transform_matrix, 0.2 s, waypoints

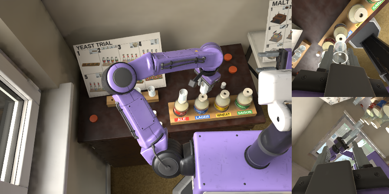R 491 -145 275, -1 100 0, -57 -1 -82, 57. L 401 89 255, 0 0 -100, -82 -58 0, 34. Base. Camera -134 226 1193, 46 10 -88, 1 -99 -11
right matrix: 0.819 -0.574 -0.008 0.491 0.006 -0.006 1.000 -0.145 -0.574 -0.819 -0.002 0.275; gripper: 0.057
left matrix: 0.577 -0.817 0.004 0.401 -0.817 -0.577 -0.001 0.089 0.003 -0.003 -1.000 0.255; gripper: 0.034
base: 0.000 0.000 0.000

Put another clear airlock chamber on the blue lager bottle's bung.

right matrix: 0.819 -0.574 -0.008 0.491 0.006 -0.006 1.000 -0.145 -0.574 -0.819 -0.001 0.274
left matrix: 0.577 -0.817 0.004 0.402 -0.817 -0.577 0.000 0.089 0.003 -0.003 -1.000 0.255; gripper: 0.024
